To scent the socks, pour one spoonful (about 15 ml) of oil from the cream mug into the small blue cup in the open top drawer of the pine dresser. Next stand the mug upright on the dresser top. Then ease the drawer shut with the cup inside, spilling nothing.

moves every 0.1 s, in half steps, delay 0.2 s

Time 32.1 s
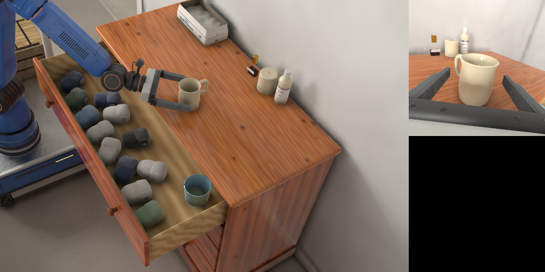C548 R511799565598514488488500401128

R375488496495496507460
R374498476492492515460
R379510453488488523460
R381514441485486526500
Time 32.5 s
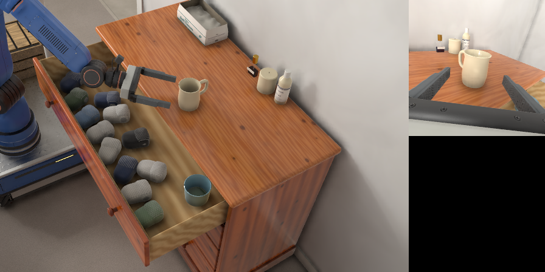C548 R490797566598515489489498401128

R382516435484488527460
R380516436484488527460
R380516436485488529460
R380516436485486529460
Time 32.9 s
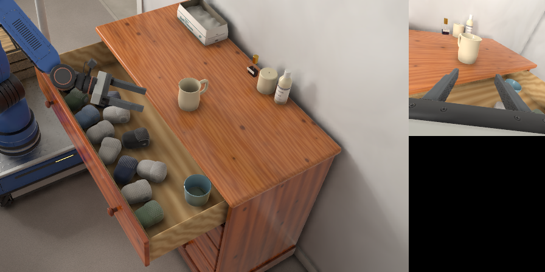C548 R466800555595530496499487401088

R380516436483486530460
R379514435482486528460
R379514435484488527486
R379516435484488527500
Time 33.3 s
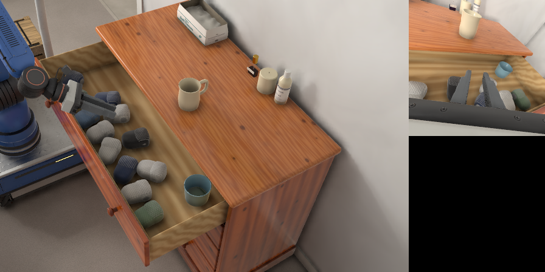C548 R441804542588547500513477403014

R384522438483486530500
R408552450483486530500
R437586467483486530500
R466600484484486527500
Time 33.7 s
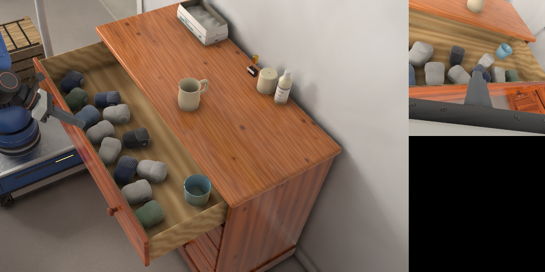C548 R417808529578562502526470409000

R485592495487490522500
R497556500492494512500
hold
hold
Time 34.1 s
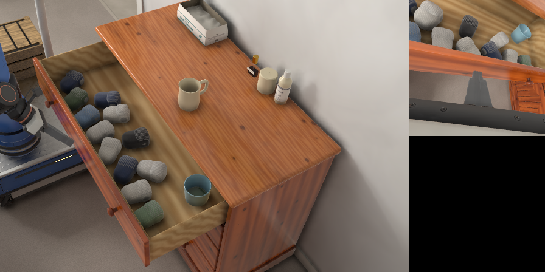C548 R408826524566575501540466415000

hold
hold
hold
R503498503
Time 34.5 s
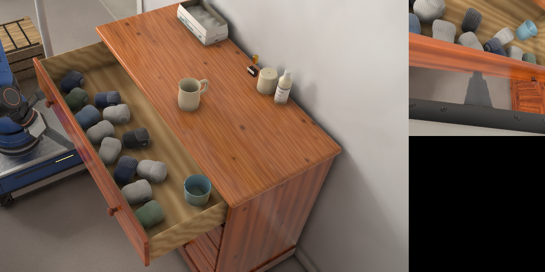C548 R408829524565576501542466416000

hold
hold
hold
R508494506
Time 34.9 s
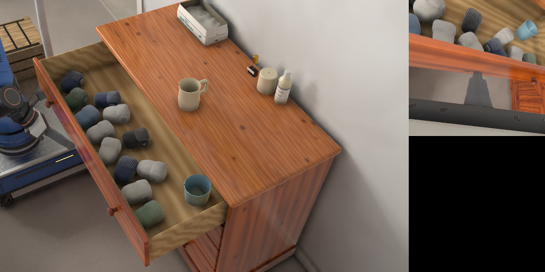C548 R408830524565576501542466416000

R515494511
R521494516501500502500
R526496518
R530496519
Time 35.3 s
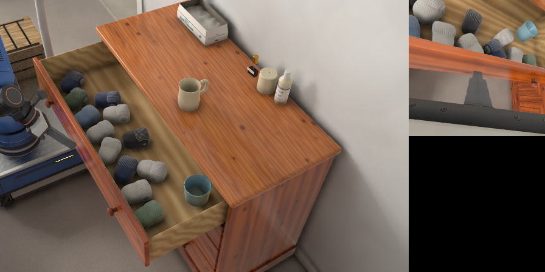C548 R410829525564576501542466416000

R534496524502498499500
R546496532503498497500
R555496537
R559496539505498496500
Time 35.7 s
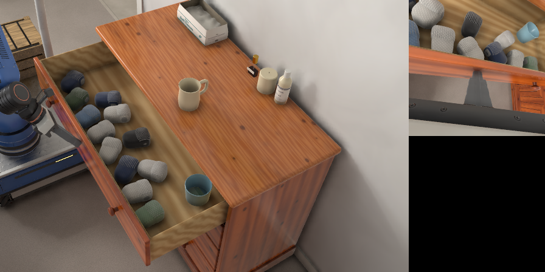C548 R414829528563577501542467416000

R562496542
R564496545505496496500
R567496545505496496500
R569496547506496495500
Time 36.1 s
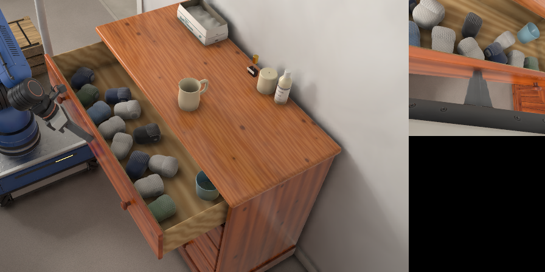C548 R424829534564577502542468415000

R569496547
R569496547505496496500
R567496548506496498500
R567496548507496496500
